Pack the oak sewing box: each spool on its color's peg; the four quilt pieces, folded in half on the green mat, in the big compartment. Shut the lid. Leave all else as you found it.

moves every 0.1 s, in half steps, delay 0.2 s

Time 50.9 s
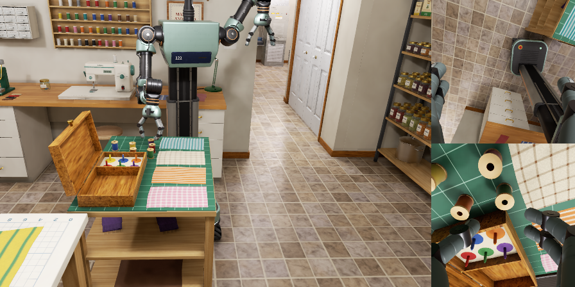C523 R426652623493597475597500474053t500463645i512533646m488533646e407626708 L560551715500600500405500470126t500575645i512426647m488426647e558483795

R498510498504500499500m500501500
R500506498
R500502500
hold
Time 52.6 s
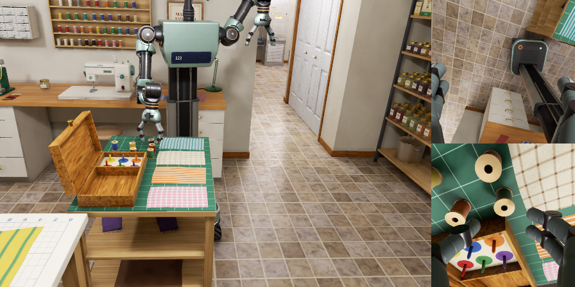C523 R426656622494597478597500475053t500465645i512535646m488534646e406625706 L560551715500600500405500470126t500575645i512426647m488426647e558483795

R498536502t500497501i500501501m500501501
R498538502t500496501
R498536502
R498530502
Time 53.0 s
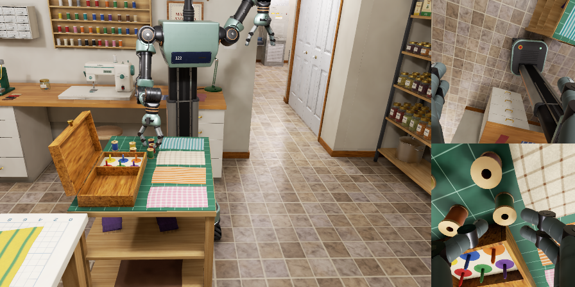C523 R426662622494597478597500475040t500472645i512529646m488529646e406626708 L560551715500600500405500470126t500575645i512426647m488426647e558483795

R498522502
R498512502
R498506502
hold
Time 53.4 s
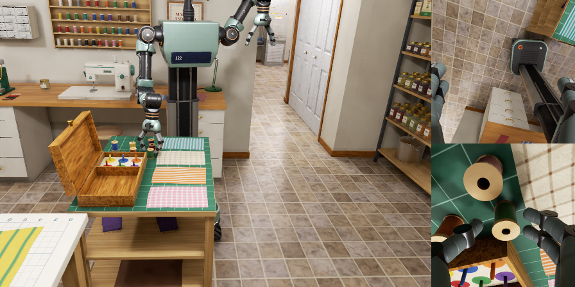C523 R426668622494597478597500475047t500467646i512531647m488531647e406626709 L560551715500600500405500470126t500575645i512426647m488426647e558483795

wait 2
Rt500505500i500495500m500495500
hold
Rt500505500i500495500m500495500
Rt500505500i500495500m500494500
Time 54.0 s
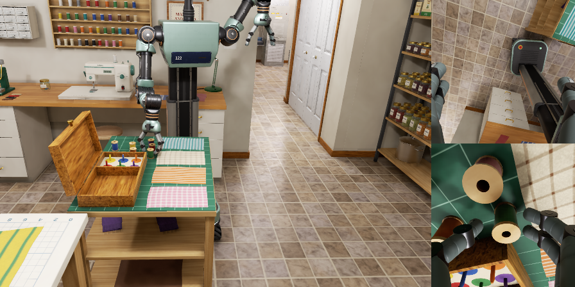C523 R426669622494597478597500475046t500468646i512531647m488531647e406626710 L560551715500600500405500470126t500575645i512426647m488426647e558483795

Rt500505500i500495500m500495500
Rt500505500i500495500m500494500
Rt500505500i500495500m500494500
Rt500505500i500495500m500494500
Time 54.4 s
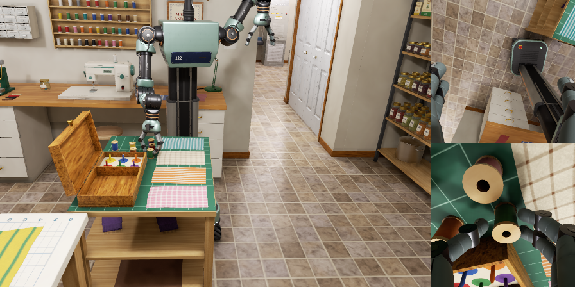C523 R426669622494597478597500475032t500475646i512524647m488524647e406626710 L560551715500600500405500470126t500575645i512426647m488426647e558483795

Rt500505500i500495500m500494500
Rt500500499i500495500m500499500
Rt500500499i500494500m500500499
Rt500503499i500499500m500497499
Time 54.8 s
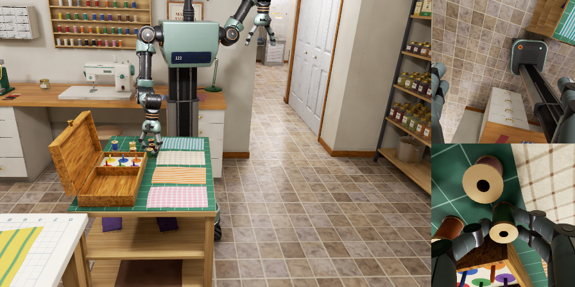C523 R426669622494597478597500475023t500479646i512518647m488520648e406626710 L560551715500600500405500470126t500575645i512426647m488426647e558483795

Rt500508498i500498499m500494498
Rt500511497i500496498m500491498
Ri500495497
hold
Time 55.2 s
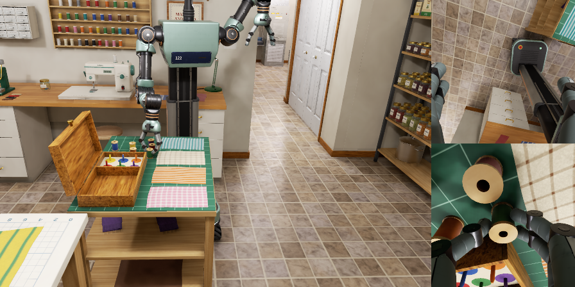C523 R426669622494597478597500475022t500479646i512517647m488520647e406626710 L560551715500600500405500470126t500575645i512426647m488426647e558483795

Ri500494498m500491497
hold
Rt500510497
R498494500m500491497
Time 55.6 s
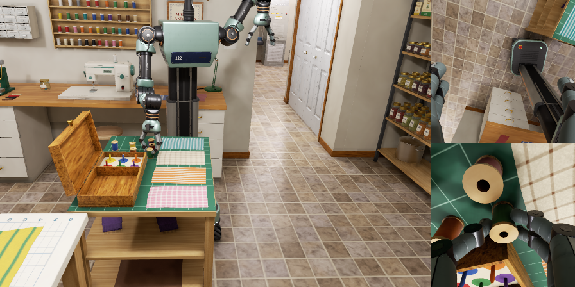C523 R426669622494597478597500475021t500480646i512516646m488519647e406626710 L560551715500600500405500470126t500575645i512426647m488426647e558483795

R498486500
R500470500
R500450502i500493498m500490497
R498434500t500511497
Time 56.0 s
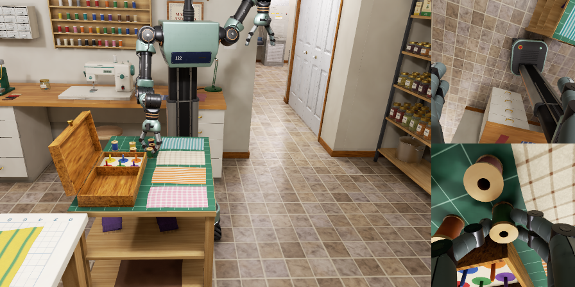C523 R426668622494597478597500475021t500480646i512516646m488519647e406626709 L560551715500600500405500470126t500575645i512426647m488426647e558483795

R496426499t500511496
R488436488
R477454469
R466476453t500511496
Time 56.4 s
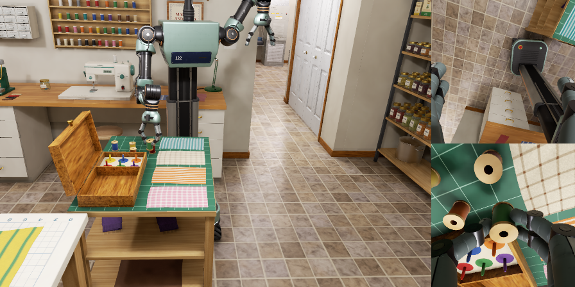C523 R426655622494597478597500475021t500480646i512516646m488519647e406625706 L560551715500600500405500470126t500575645i512426647m488426647e558483795

R458488440i500492497m500489496
R453496432t500512496
R454498434
R454498434
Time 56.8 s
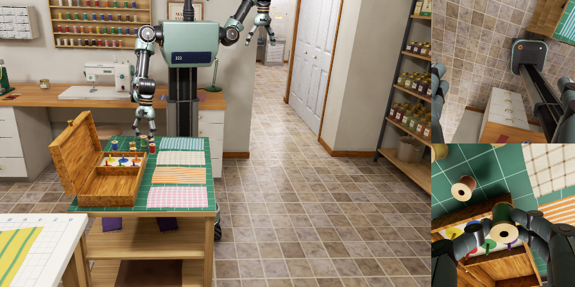C523 R419649612494597479597500475021t500480646i512516647m488519647e400620696 L560551715500600500405500470126t500575645i512426647m488426647e558483795

R455496434
R453496432
R455496434
R458502440
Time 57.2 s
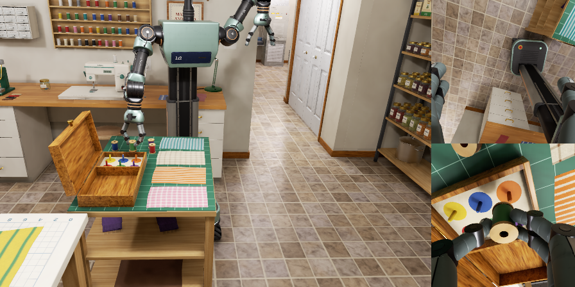C523 R410649598494598479597500474020t500480646i512516646m488519647e395613685 L560551715500600500405500470126t500575645i512426647m488426647e558483795

R466508453
R477514471
R490514489
R498512500
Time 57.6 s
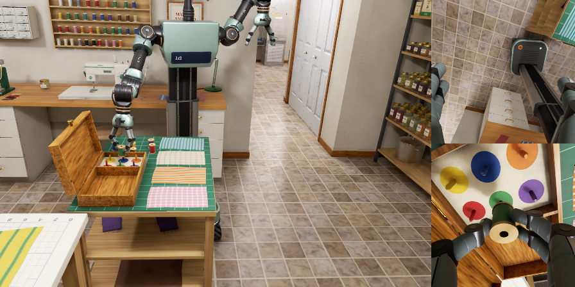C523 R401650585494598479597500475020t500480646i512516646m488519647e395605675 L560551715500600500405500470126t500575645i512426647m488426647e558483795

hold
R500500502
hold
R500498502
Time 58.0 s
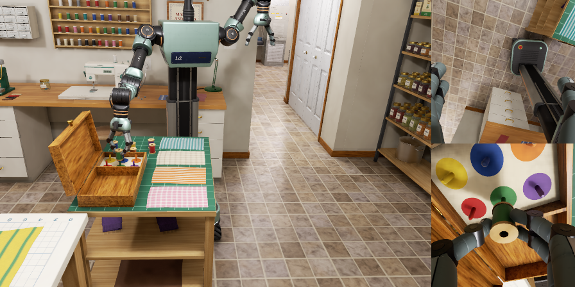C523 R400653583494597479597500475020t500480646i512516646m488519647e395604675 L560551715500600500405500470126t500575645i512426647m488426647e558483795

hold
hold
R501496504
hold
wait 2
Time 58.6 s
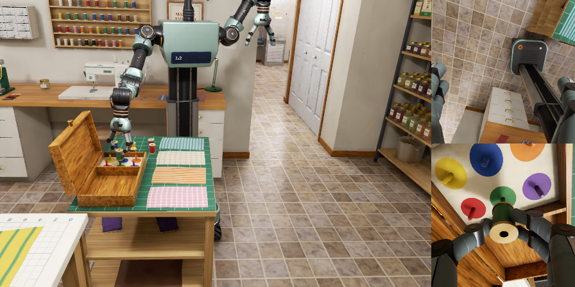C523 R400653583494597478597500475020t500480646i512516646m488519647e395604675 L560551715500600500405500470126t500575645i512426647m488426647e558483795

R500500502
R500504502
R498508502
R498510502
R498510502
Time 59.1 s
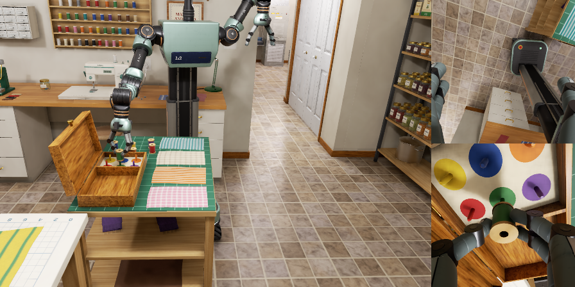C523 R401654583494597478597500475020t500480646i512516646m488519647e395604675 L560551715500600500405500470126t500575645i512426647m488426647e558483795

R500510502
R500510502
R500508502
R498508502
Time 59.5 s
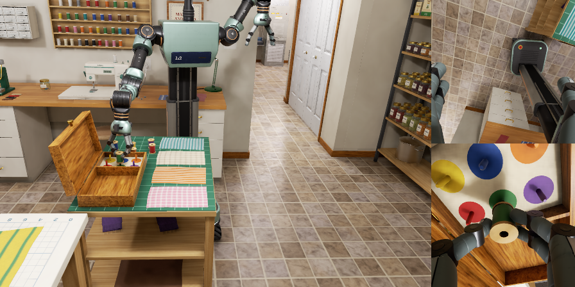C523 R400656583494597478597500474020t500480646i512516646m488519647e395605675 L560551715500600500405500470126t500575645i512426647m488426647e558483795

R498508502
R500510502
R501510504
R500508502
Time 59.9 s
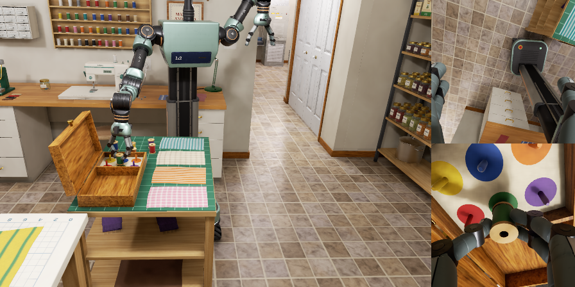C523 R400658583494597478597500474020t500480646i512516646m488519647e396605675 L560551715500600500405500470126t500575645i512426647m488426647e558483795

R500508502
R500508502
R499510504
R498508502
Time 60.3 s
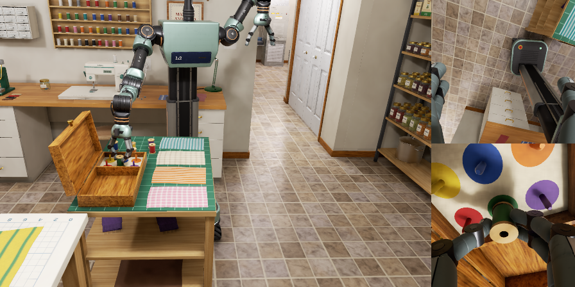C523 R400661583494597478597500475020t500480646i512516646m488519647e396605675 L560551715500600500405500470126t500575645i512426647m488426647e558483795

hold
R500498502
hold
hold
Rt500506498i500496499m500495499
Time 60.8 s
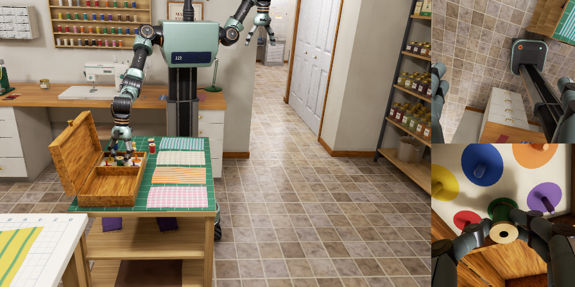C523 R400662583494597478597500475020t500480646i512516646m488519647e396605675 L560551715500600500405500470126t500575645i512426647m488426647e558483795

Rt500501500i500499500m500499500
Rt500499500i500502500m500501500
Rt500498500i500503500m500503500
Rt500496500i500504500m500504500
Rt500492500i500509500m500508500
Rt500492499i500511500m500509499
Rm500506499
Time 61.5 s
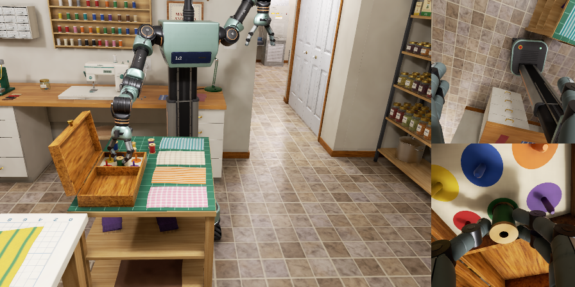C523 R400662583494597478597500475028t500476646i512520647m488523647e396605675 L560551715500600500405500470126t500575645i512426647m488426647e558483795

hold
Rt500499500
hold
hold
R500490502t500498500i500502500m500502500
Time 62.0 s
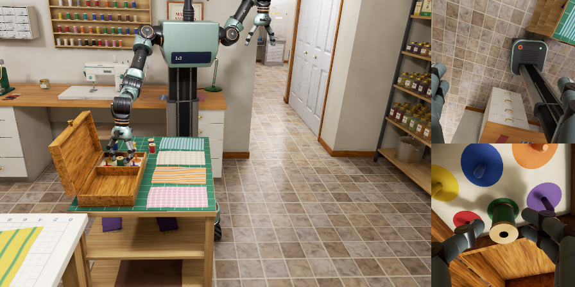C523 R400662583494597478597500475044t500469645i512530647m488530646e396605675 L560551715500600500405500470126t500575645i512426647m488426647e558483795

R500478502
R498460502i500502500
R501448506
R507448519
R514462536
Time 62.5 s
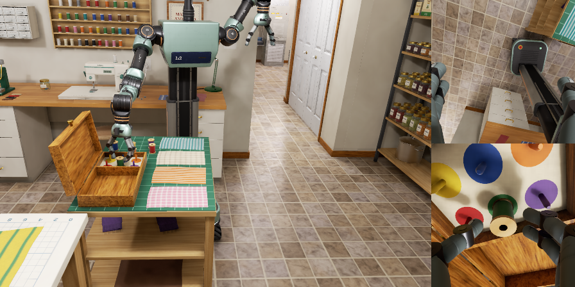C523 R400658583494597478597500475047t500467645i512531647m488531646e396605675 L560551715500600500405500470126t500575645i512426647m488426647e558483795

R523480555
R531494568
R534504574
R536506575
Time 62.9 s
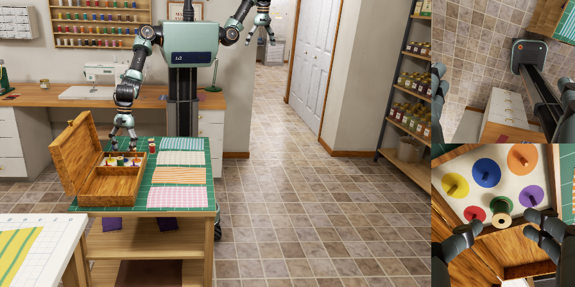C523 R404650590494597478597500475047t500467645i512532647m488532646e394609680 L560551715500600500405500470126t500575645i512426647m488426647e558483795

R536506573
R536504575
R534504574
R534504576
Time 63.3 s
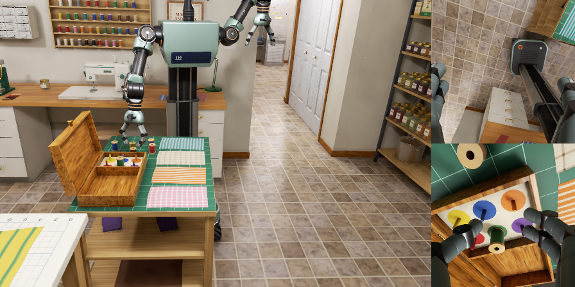C523 R411652605494597478597500475048t500467645i512532647m488532646e394617692 L560551715500600500405500470126t500575645i512426647m488426647e558483795

R534504574
R534506574
R534506574
R533510568
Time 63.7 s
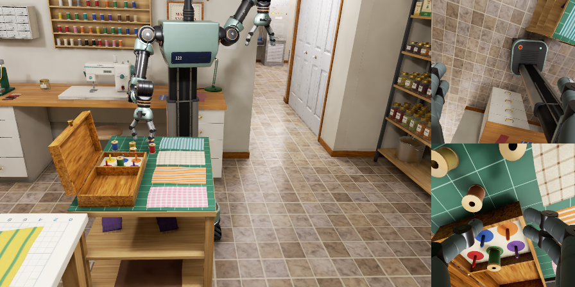C523 R418653621494597478597500475048t500467645i512532647m488532646e397624704 L560551715500600500405500470126t500575645i512426647m488426647e558483795

R524526553
R515544534
R507554517
R501556506
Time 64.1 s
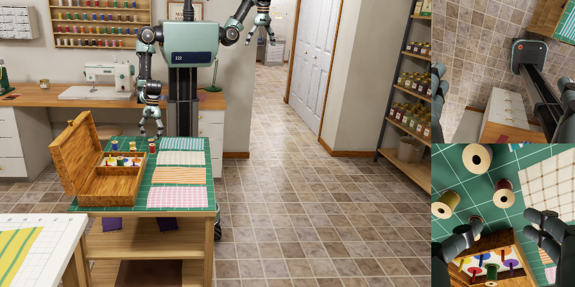C523 R425656635494597478597500474048t500467645i512532647m488532646e405628718 L560551716500600500405500470126t500575645i512426647m488426647e558483795

R498542500
R498528500
R498512502
hold
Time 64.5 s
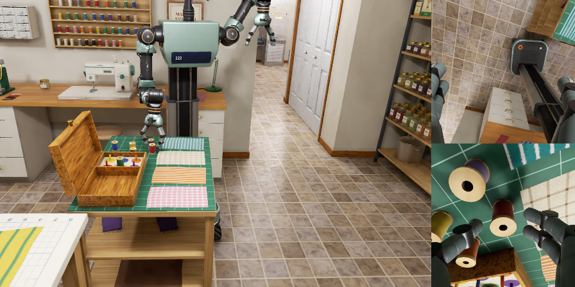C523 R426667637494597479597500475048t500467645i512532647m488532646e406629723 L560551715500600500405500470126t500575645i512426647m488426647e558483794

hold
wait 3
R498498500
R496500501
hold
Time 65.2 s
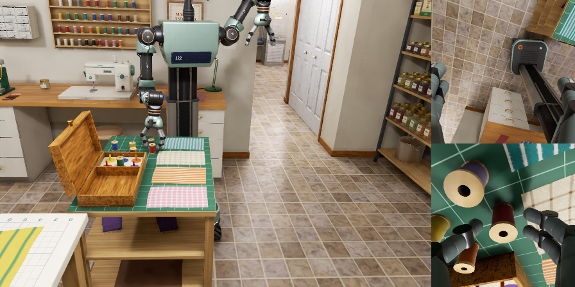C523 R426669637494597478597500475048t500467645i512532647m488532646e406629723 L560551715500600500405500470126t500575645i512426647m488426647e558483795

hold
R500498500
hold
Rt500505500i500495500m500495500
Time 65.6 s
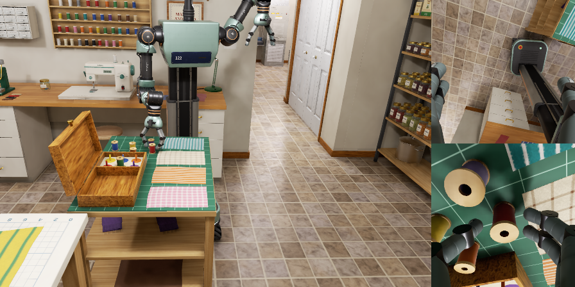C523 R426669637494597478597500475048t500467645i512532647m488532646e405629723 L560551715500600500405500470126t500575645i512426647m488426647e558483795

R498498502
Ri500495500m500495500
Rt500504500i500495500m500495500
Rt500504500i500495500m500495500
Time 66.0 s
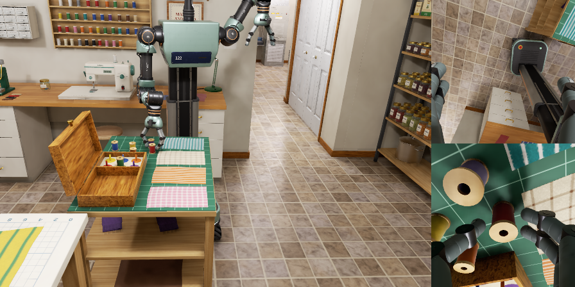C523 R426669636494597478597500475040t500471645i512528647m488528646e405629723 L560551715500600500405500470126t500575645i512426647m488426647e558483795

Rt500504500i500495500m500495500
Rt500504500i500495500m500495500
Rt500504500i500495500m500495500
Rt500504500i500495500m500495500
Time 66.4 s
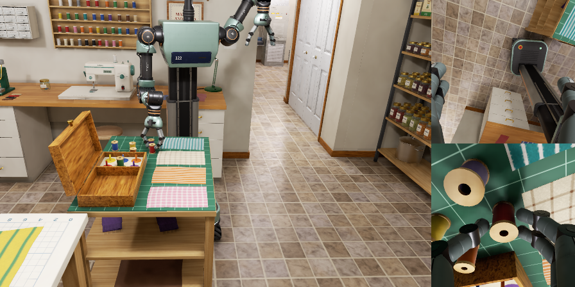C523 R426669637494597478597500475030t500475645i512523647m488522646e405629723 L560551715500600500405500470126t500575645i512426647m488426647e558483795

Rt500504500i500495500m500495500
Rt500499500i500495500m500501500
Rt500502499i500499499m500498499
Rt500506498i500497498m500495498
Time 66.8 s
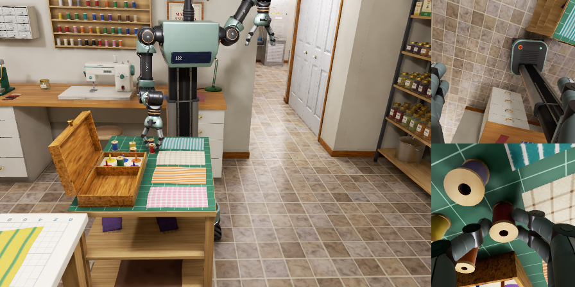C523 R426669637494597478597500475023t500478646i512518647m488519647e405629723 L560551715500600500405500470126t500575645i512426647m488426647e558483795

Rt500509497i500496498m500493498
hold
hold
R498490502i500495499
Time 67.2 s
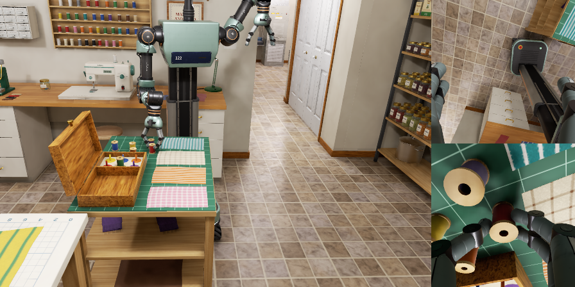C523 R426669636494597478597500475022t500479645i512517646m488519646e405629723 L560551715500600500405500470126t500575645i512426647m488426647e558483795

R498478502
R498458500m500493498
R498442500
R498428498
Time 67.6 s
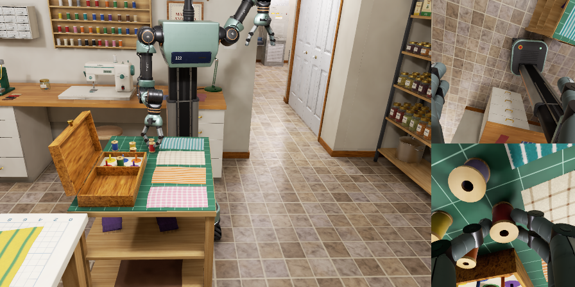C523 R426666637494597478597500475021t500479645i512517646m488519646e405629723 L560551715500600500405500470126t500575645i512426647m488426647e558483795

R495426495500502500500
R482442476500510500500
R467464458500518500500
R455484442500524500500
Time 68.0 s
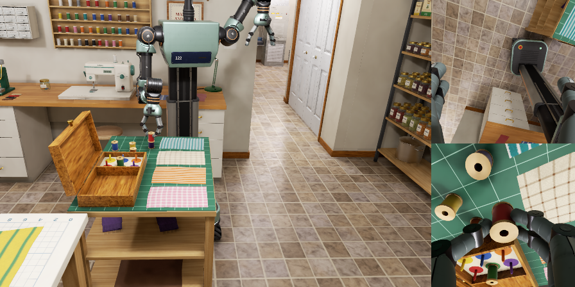C523 R425651635494597478596500473021t500479645i512517646m488518646e405628718 L560551716500600500405500470126t500575645i512426647m488426647e558483795

R450496435500526500500
R447498431500528500500
R447498431500528500500
R449498433500526500500
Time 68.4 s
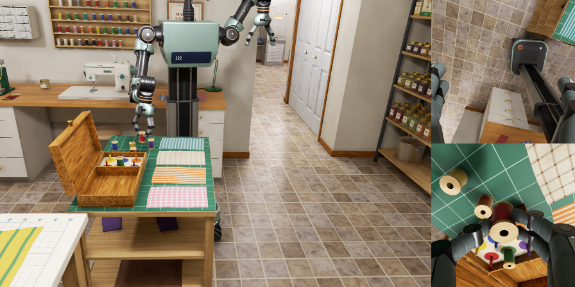C523 R416649623490597480590500457021t500479645i512517646m488518646e398624705 L560551715500600500405500470126t500575645i512426647m488426647e558483795

R450498435498526500500
R449498433498528500500t500509498i500494498m500492498
R449498431498528500500t500510497
R449496433498526500500i500493497m500491497
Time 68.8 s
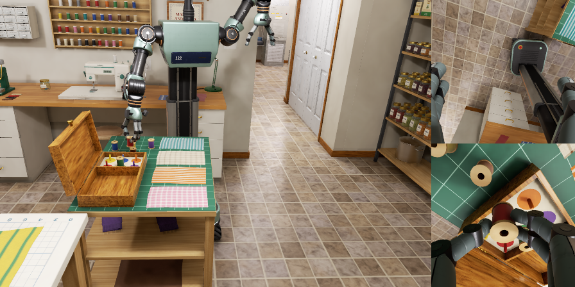C523 R405649608486597483580501440021t500479645i512517646m488518646e392617692 L560551715500600500405500470126t500575645i512426647m488426647e558483795

R449496433498528500500
R449496433500528500500
R452498435500526500500
R459504446498522500500
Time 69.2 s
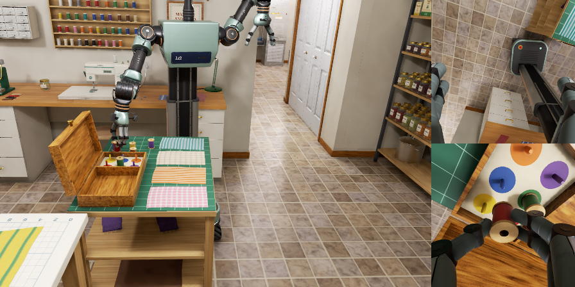C523 R394649593483598486565500424021t500480645i512516646m488518646e392609680 L560551715500600500405500470126t500575645i512426647m488426647e558483795

R470514462498516500500
R483518482
R495516497
R501510504
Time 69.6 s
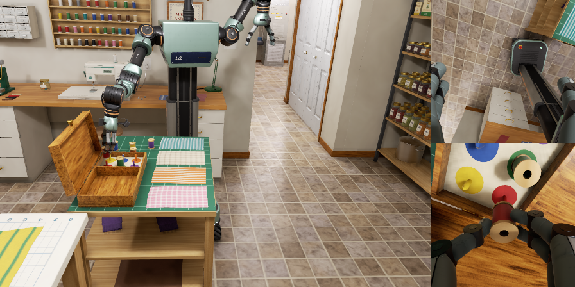C523 R386651582481598489554501416021t500480645i512516646m488518646e394598669 L560551715500600500405500470126t500575645i512426647m488426647e558483795

R501502504498500500500
hold
hold
hold
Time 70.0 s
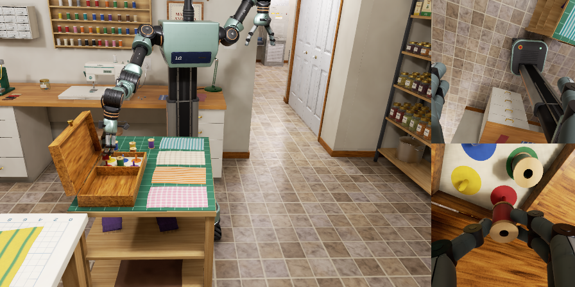C523 R386653582481597488554500416021t500480645i512516646m488518646e394597669 L560551715500600500404500470126t500575645i512426647m488426647e558483795

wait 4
R501500504
R500506502
R502508502
R502508502
R500508502
